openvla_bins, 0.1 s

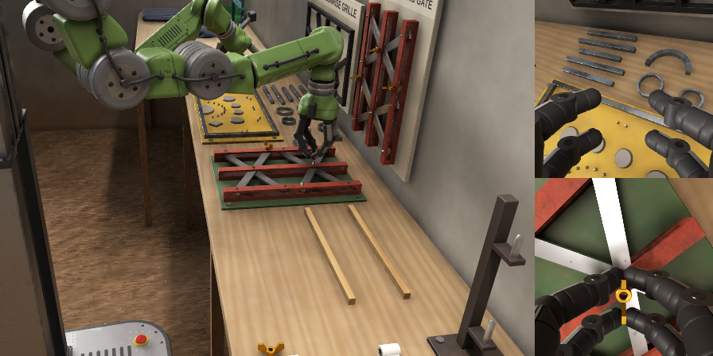R 115 -65 1270, -5 88 47, 89 25 -39, 0, tips 18 -6 146, 18 7 147, -18 6 146, -18 -7 146. L -41 -345 1528, 44 31 84, 54 66 -52, 36, tips 18 26 147, 18 -26 147, -18 -26 147, -18 26 146. Base. Camera 1447, 5 -88 -46

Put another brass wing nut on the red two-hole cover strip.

128 128 128 128 128 128 0 128 128 128 128 128 128 128 128 128 128 128 128 128 128 128 128 128 128 73 128 128 128 128 128 128 128 128 128 128 128 128 128 128 128
